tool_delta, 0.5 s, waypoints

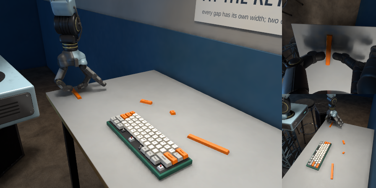R -284 414 936, 0 100 0, 85 0 53, 19, tips 0 -23 158, 30 125 157, 0 20 160, -30 122 159. Camera 437, 0 42 91, 100 -1 0

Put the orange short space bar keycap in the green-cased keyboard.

R499502521500500501501t500500501i500500500m500500500r500503497
